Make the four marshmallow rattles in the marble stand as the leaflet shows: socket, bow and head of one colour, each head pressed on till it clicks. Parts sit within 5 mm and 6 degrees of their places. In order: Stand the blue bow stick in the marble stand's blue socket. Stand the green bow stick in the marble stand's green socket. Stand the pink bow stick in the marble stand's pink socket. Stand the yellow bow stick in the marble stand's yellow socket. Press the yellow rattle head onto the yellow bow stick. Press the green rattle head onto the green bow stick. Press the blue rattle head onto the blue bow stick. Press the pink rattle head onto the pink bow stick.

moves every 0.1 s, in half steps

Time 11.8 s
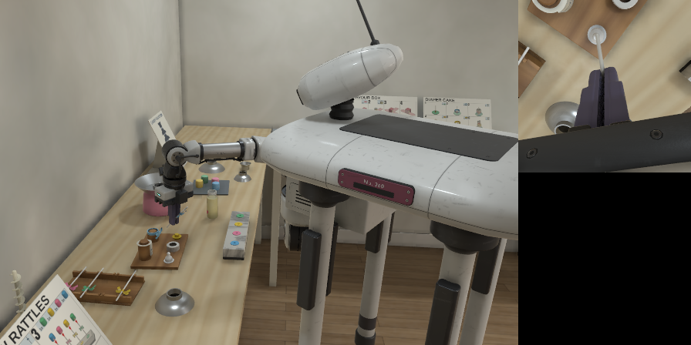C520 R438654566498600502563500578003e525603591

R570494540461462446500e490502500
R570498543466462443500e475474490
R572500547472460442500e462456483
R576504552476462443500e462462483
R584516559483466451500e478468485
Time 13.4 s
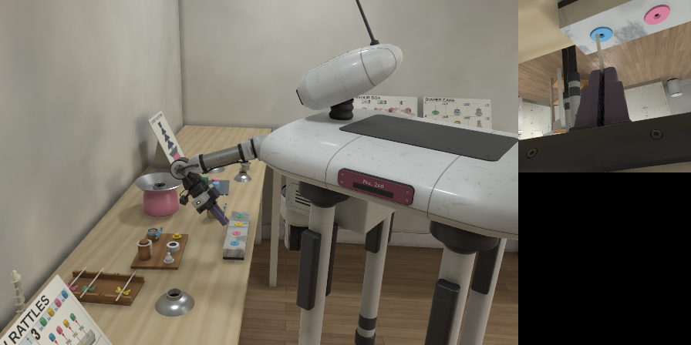C520 R476665587563577487520500598003e526597589

R531516496
R538518494
R532518495
R524518496
R512518497
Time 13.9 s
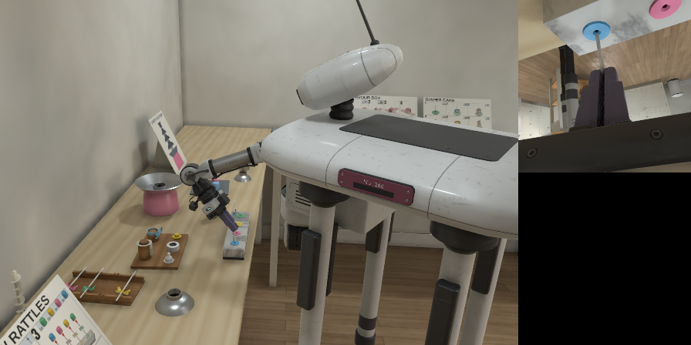C520 R484670585563577487520500598003e533597589

R503518500
R500514500
R499512502
hold
hold
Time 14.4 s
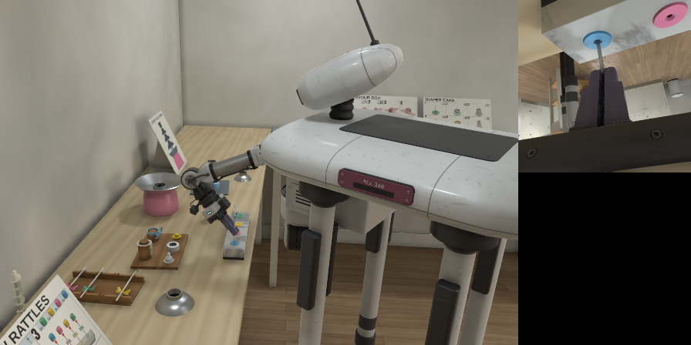C520 R484673585563577487520500598003e533599590

hold
R500506500
R500514500
R500522500
R500526500
R499522502
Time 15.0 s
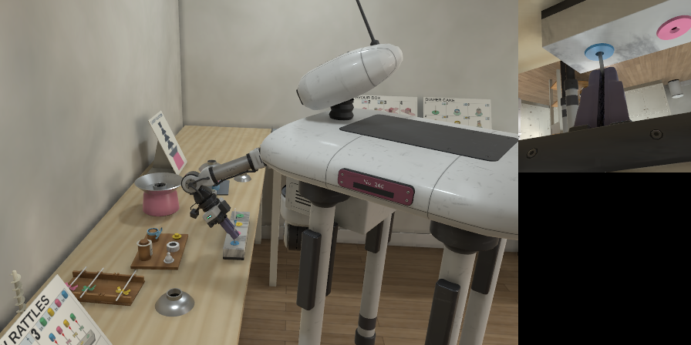C520 R484677585563577487520500598003e532601591

R500516500
hold
R500506500
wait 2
R500506500500500500540
R500506500500500500540
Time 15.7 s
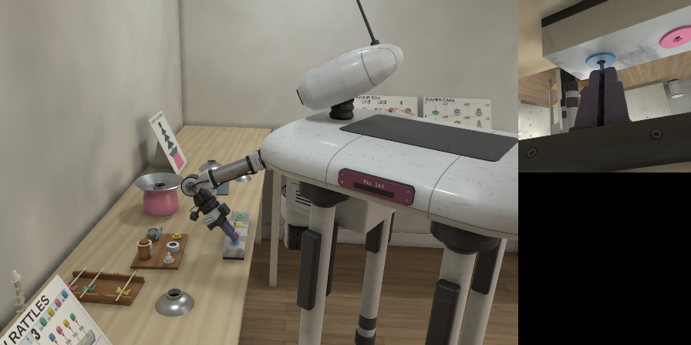C520 R484678585563576487520500598003e532602591

R500506500500500500540
R500506500499500502540
R500504500499500502540
R500500500500500500537
hold
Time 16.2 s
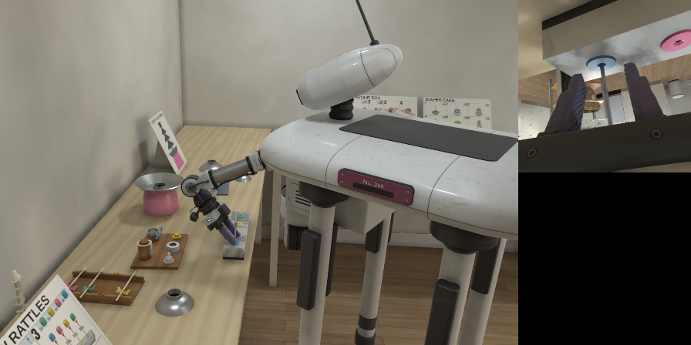C520 R484679585563576487520500598047e532603591

hold
hold
hold
R492494501
R478484505
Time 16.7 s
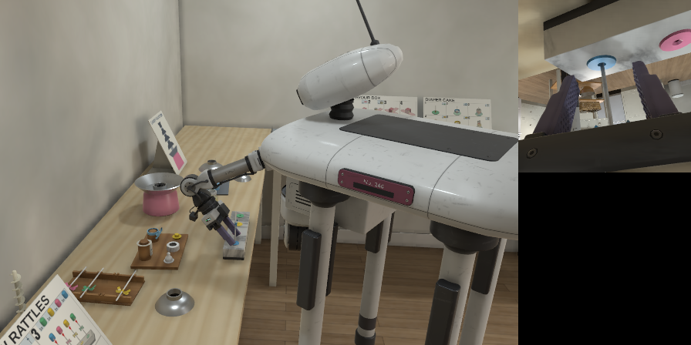C520 R483678586563576487520500598055e531603591

R454474500500504503500
R426464487501508508500
R406464467505520519500
R401474445510538533500
R404482434514550544500
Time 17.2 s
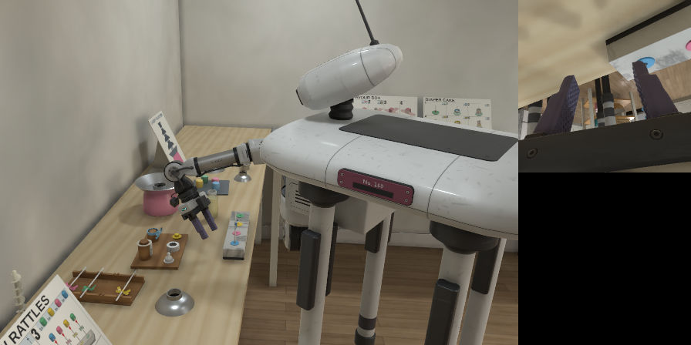C520 R461670577544587480540501592055e523600590

R408486432517554549500
R410492436523554549500e526492500
R410494439530554546500e513496500
R411494442532554543500e493500499
R414494444536554541500e468504498
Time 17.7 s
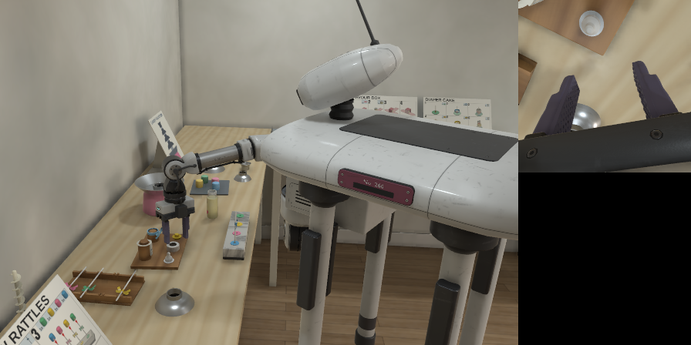C520 R436668561496600496578505562055e525597589

R415498446540552537500e436498490
R417498447544552532500e404498480
R419500448547552527500e371508466
R422500451548550523500e350508445
R425502450550550517500e336494414
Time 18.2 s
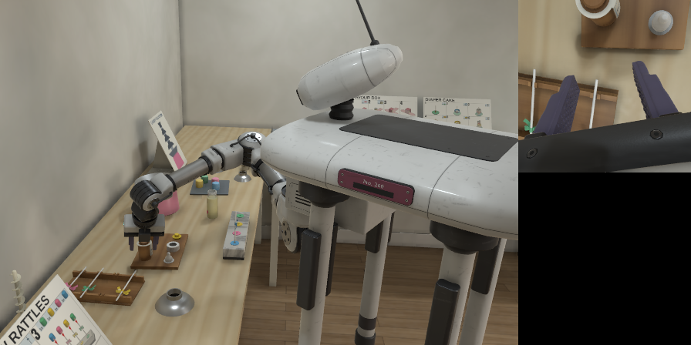C520 R414667548482588544597509521055e496598582

R427502450554550512500e331496384
R427504444552546505500e343502363
R422506438543538501500e364520356
R426508439530524501500e399532376
R438512446516512500500e437530409
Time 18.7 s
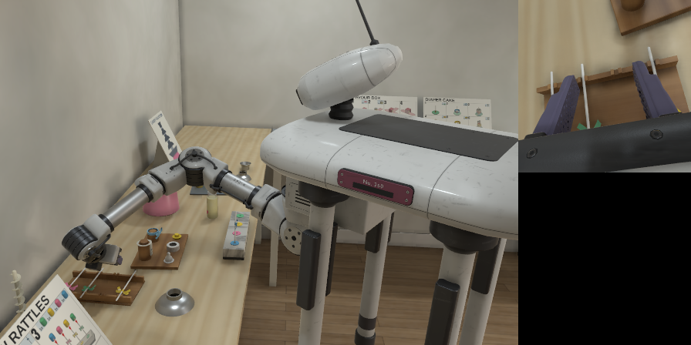C520 R393669532500565576599510491055e457602548

R454512461e463514435
R470508476e481498457
R484504488e491492475
hold
hold
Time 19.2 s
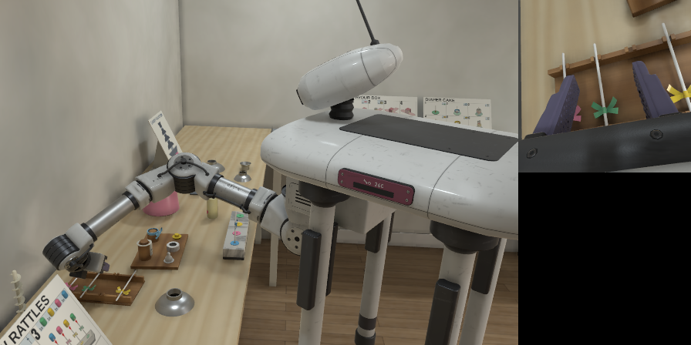C520 R388671527501564577599510490055e452603537

hold
R500500500
R499502502500500500465
R495510509
R491522518
R485538532
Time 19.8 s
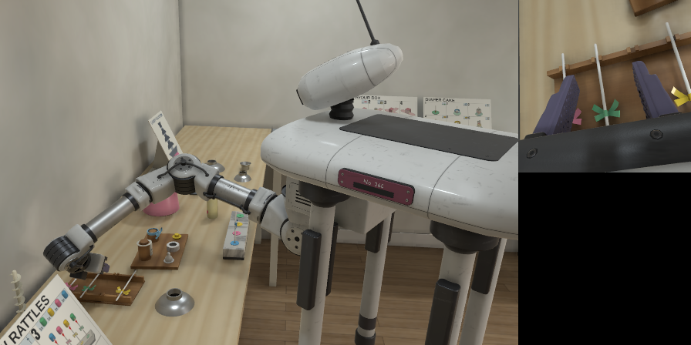C520 R387673529501564577599510490051e451604538

R482552542
R484556536
R487550523
R493536509
R496522502
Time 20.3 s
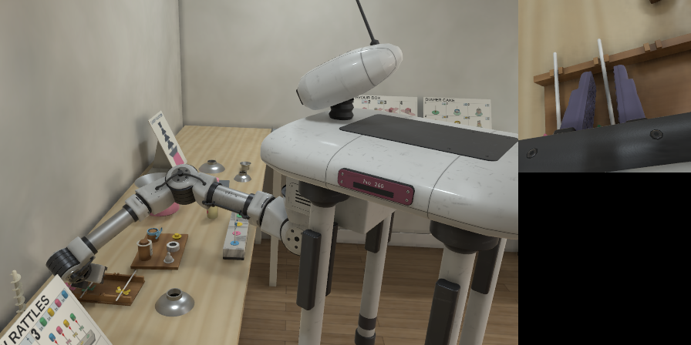C520 R383686537501564577599510490020e450612539

hold
hold
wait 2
R500500500500500500480
hold
hold
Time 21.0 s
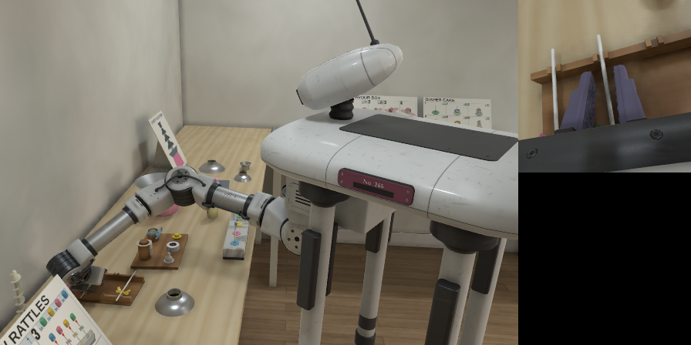C520 R383687537501564577599510491018e450613539

hold
hold
hold
R500498500
R503484500
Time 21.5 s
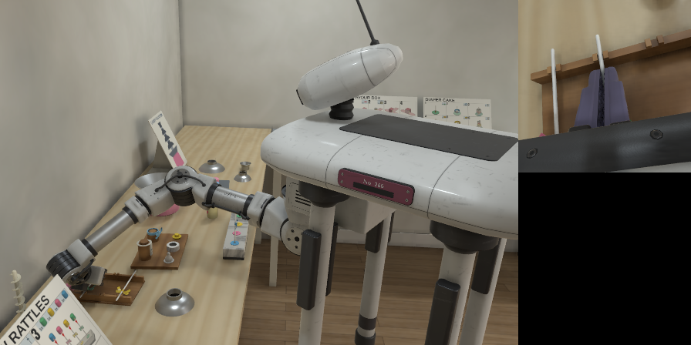C520 R383687537501564577599510491003e450613539

R506466502
R517446514497498500500
R531434532494492501500
R548434559486478499500
R562442577478462498500
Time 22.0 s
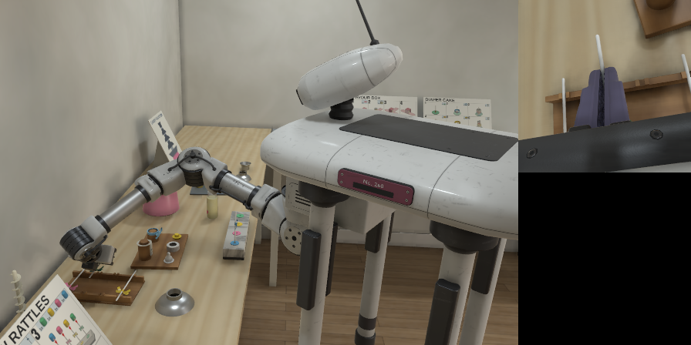C520 R390673544494568573599510499003e460599551

R566450581474450497500
R564460577475440493500
R562466573477436490500e667496615
R562470573480436489500e672560618
R566474578480436487500e669578596
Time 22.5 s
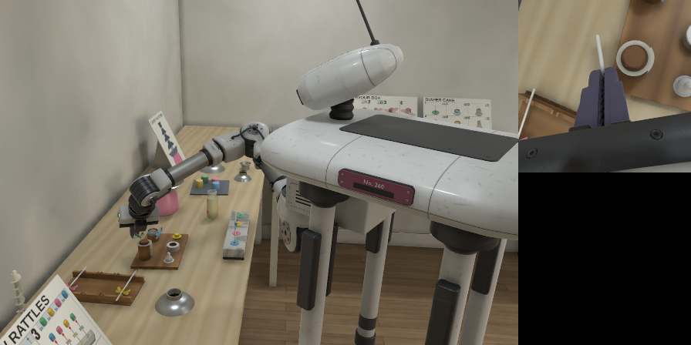C520 R408661564466582545587509549003e503593583

R567478579481436482500e655554559
R570482576480438477500e626536531
R570486573480440471500
R568492569479442463500
R569494565481444457500
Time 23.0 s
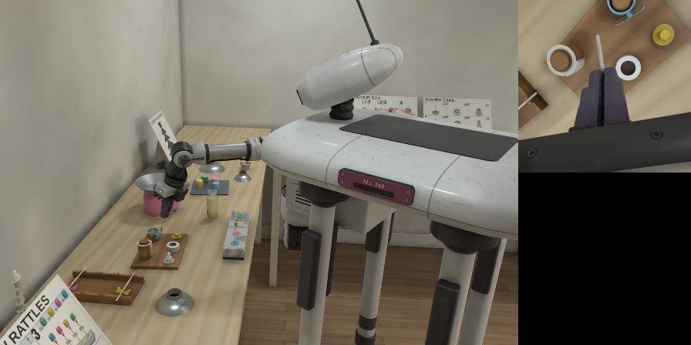C520 R427657584473596508548506587003e533603591

R568496562484446452500
R570498563490448449500
R569498565495450445500e449476490
R567498566501450444500e446474488
R567500571505450445500
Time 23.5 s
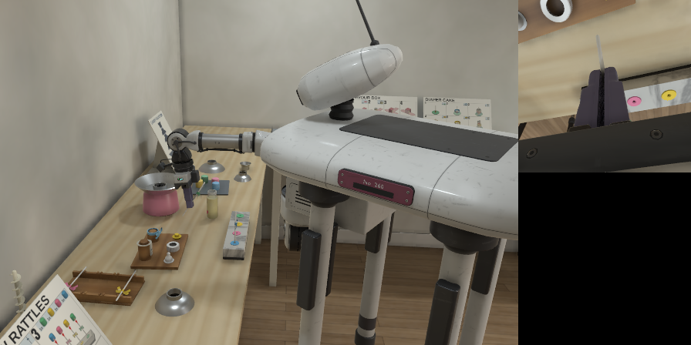C520 R446656601519598496504504600003e524600590

R568502575509450446500
R572506583515446448500
R574512590520446452500
R574520590519456464500
R570528586513468477500
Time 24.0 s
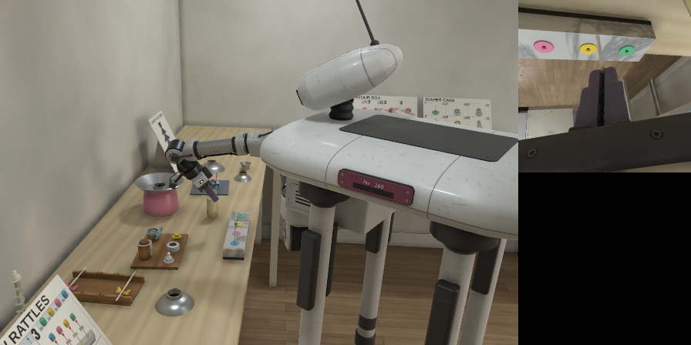C520 R466659623555580523460501592003e521597589

R559534567507482488500
R545534546
R529530528503498500500
R516522512
R508510503
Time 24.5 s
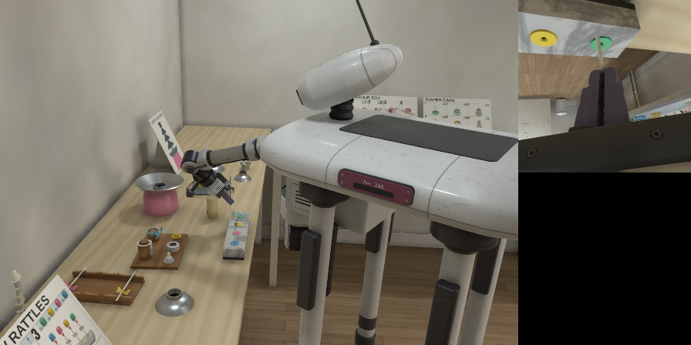C520 R477667634557577530452500588003e527600590

R502502501
hold
hold
R500500500
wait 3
R512502507
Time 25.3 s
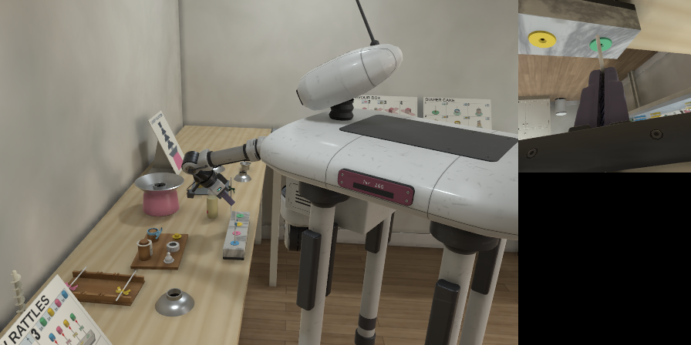C520 R478668635557576531452500588003e528600590

R527504514
R536504519
R538506520
R524514514
R509518505
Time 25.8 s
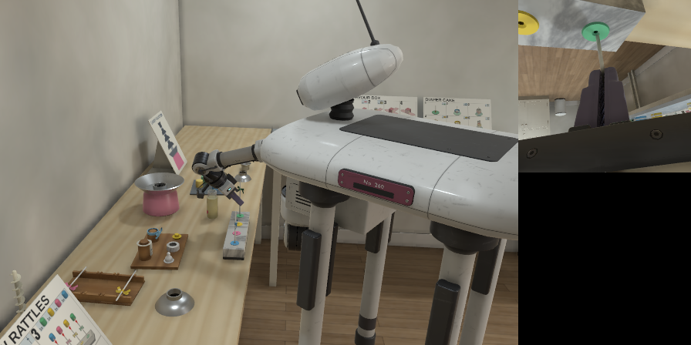C520 R486670639557577530453500588003e534600590

R500518500
R500514500
R500512500
hold
hold
hold
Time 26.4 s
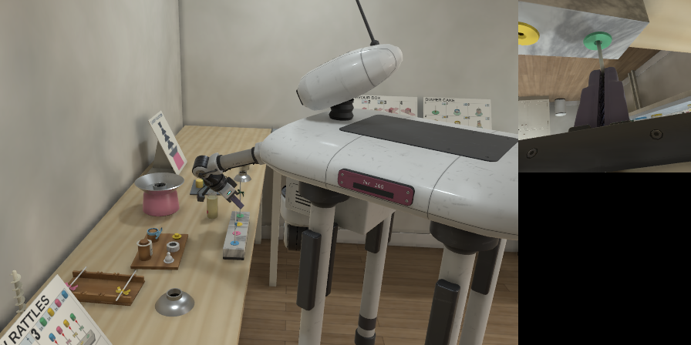C520 R486672639557576531453500588003e534601591

R499506502
R499514502
R500522500
R500526500
R500524500
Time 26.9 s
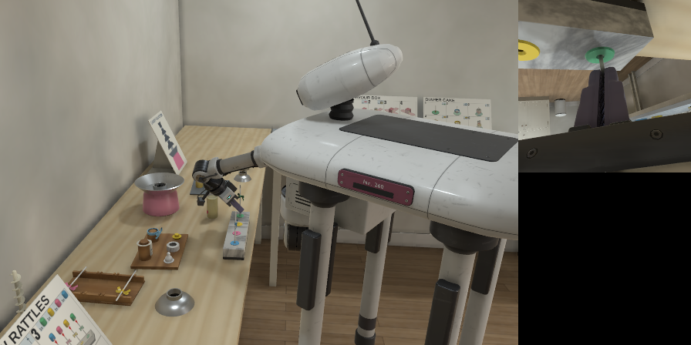C520 R486677639557576530453500588003e533603591

R500516500
R499510502
hold
hold
R500504500499500502540
R500504500499500502540
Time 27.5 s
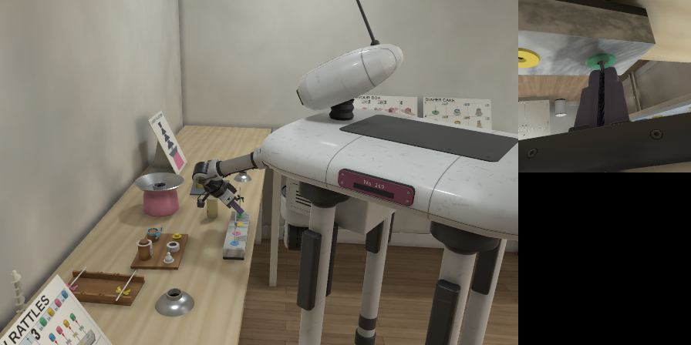C520 R486678639557576530453500588003e533604591

R500504500500500500540
R499504502500500500540
R499502502500500500540
R500500500500500500527
hold
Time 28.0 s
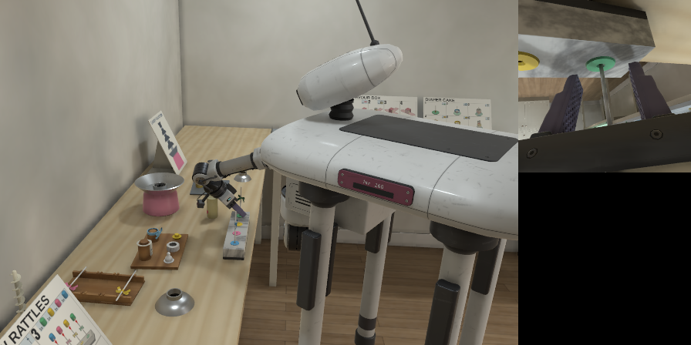C520 R486679639557576530453500588055e532605592

hold
R494494495
R483486489
R463474476499502502500
R442462454498506503500
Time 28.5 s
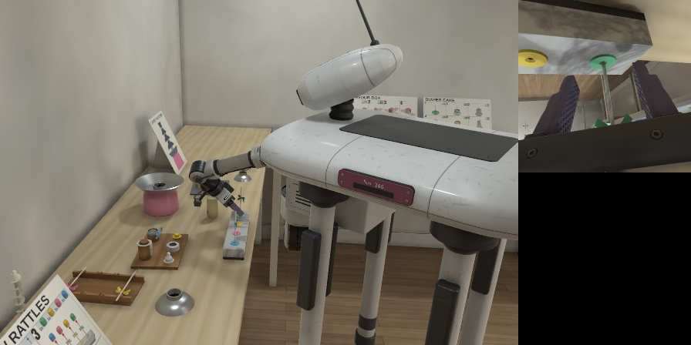C520 R482676636557577530453500588055e530603591

R427458432493518509500
R422462415487536520500e453484491
R426470410482550529500e471484492
R432476415481556536500
R437482422484556543500
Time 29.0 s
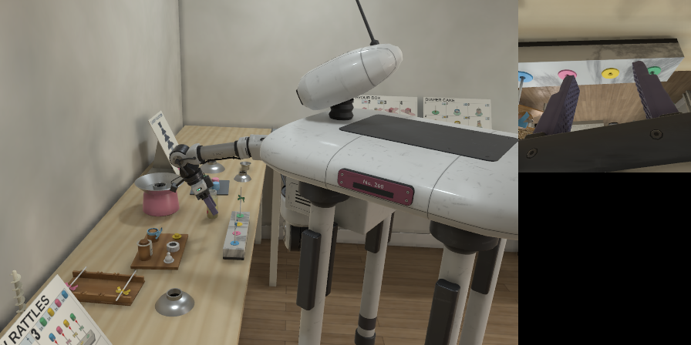C520 R461666615544590502485505599055e522600590

R439486429486556547500
R437486432490554551500
R435486433496552550500e562524508
R434488435500552551500
R434490438504552549500
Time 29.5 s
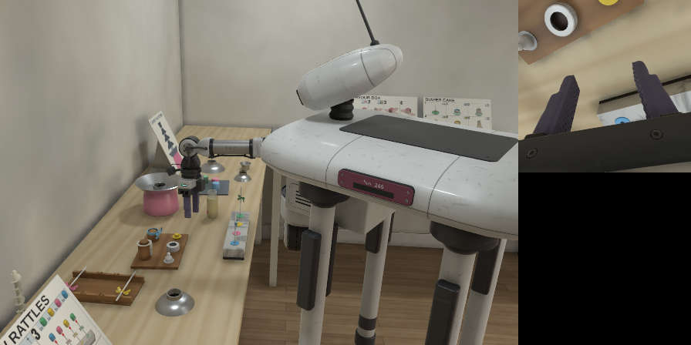C520 R444663597496599487530514594055e535604591

R433490439508552547500
R432492438512554546500
R431494435513556541500
R434494432515556535500e472462490
R433498429516556531500e436492500
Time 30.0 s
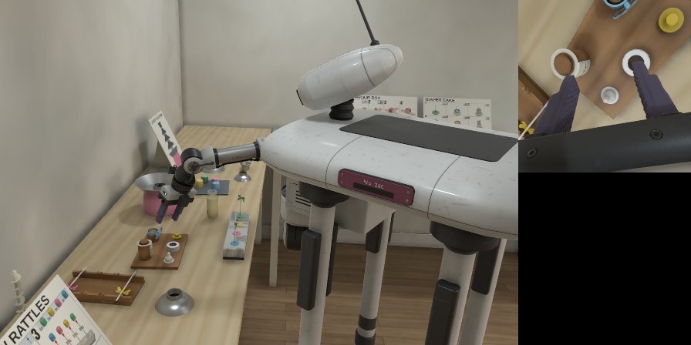C520 R425660580458590512567521571055e538598589

R433500427516558525500e401512503
R433504427514560521500e369500488
R433508427515560517500e344490468
R434510425516560515500e330492447
R436512426517562514500
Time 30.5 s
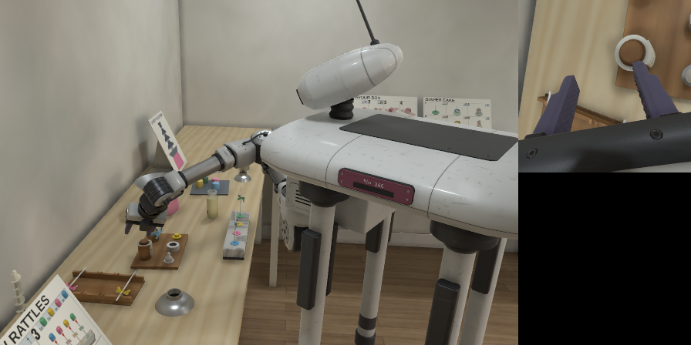C520 R407662560460577549591528530055e501598584

R437514425521560509500
R435516421526556506500
R436520416523544503500e357526371
R439522419517530501500e389526376
R446520429511518499500
